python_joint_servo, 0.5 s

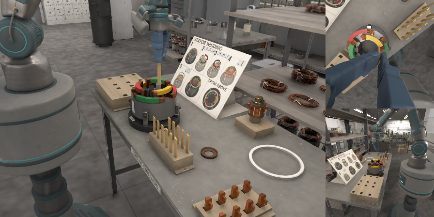R joints 41 17 115 -1 48 -142, 380 -303 288, -1 0 -100, -98 -20 1, 3. Torso joints 256. Base. Camera -292 -941 567, 65 60 -46, 68 -74 0
arm.servo_j([0.708, 0.299, 2.005, -0.016, 0.844, -2.471])
arm.gripper.move(0.003)
torso.move(0.256)
base.move(0.000, 0.000, 0.000)

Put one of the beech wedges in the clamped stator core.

arm.servo_j([0.503, 0.332, 2.017, -0.011, 0.801, -2.733])
arm.gripper.move(0.000)
